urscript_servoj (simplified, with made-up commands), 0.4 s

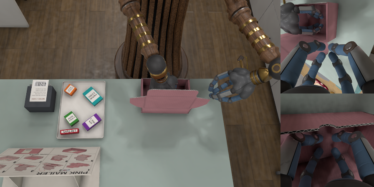R joints -15 4 -8 75 15 -67 -27, 545 20 868, 11 30 -95, 69 66 28, 38, tips 0 -28 178, 29 0 179, 0 29 179, -30 0 179. L joints -17 11 38 84 30 -105 -61, 591 202 1022, -1 -62 -79, -69 57 -44, 17, tips 0 17 179, 19 0 180, 0 -20 179, -18 0 179. Torso joints 723. Base. Camera 1035 -170 2040, -40 4 -92, 2 100 4
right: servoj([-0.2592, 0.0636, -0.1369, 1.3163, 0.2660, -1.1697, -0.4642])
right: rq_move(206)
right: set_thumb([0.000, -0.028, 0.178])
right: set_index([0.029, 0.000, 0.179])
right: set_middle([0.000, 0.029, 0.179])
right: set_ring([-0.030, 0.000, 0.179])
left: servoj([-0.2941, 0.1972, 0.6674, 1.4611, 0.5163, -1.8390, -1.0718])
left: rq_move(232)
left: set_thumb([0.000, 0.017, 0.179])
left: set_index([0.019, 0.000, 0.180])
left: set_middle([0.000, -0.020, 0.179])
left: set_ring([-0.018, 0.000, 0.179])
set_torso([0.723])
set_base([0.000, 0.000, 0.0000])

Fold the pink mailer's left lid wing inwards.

right: servoj([-0.2594, 0.0715, -0.1372, 1.2803, 0.2731, -1.1403, -0.4738])
right: rq_move(202)
right: set_thumb([0.000, -0.031, 0.180])
right: set_index([0.030, 0.000, 0.179])
right: set_middle([0.000, 0.030, 0.179])
left: servoj([-0.1056, 0.4109, 0.7088, 1.0378, 0.5356, -1.8392, -1.2758])
left: rq_move(253)
left: set_thumb([0.000, 0.011, 0.177])
left: set_index([0.012, 0.000, 0.177])
left: set_middle([0.000, -0.012, 0.177])
left: set_ring([-0.011, 0.000, 0.177])
set_base([0.000, 0.000, 0.0004])
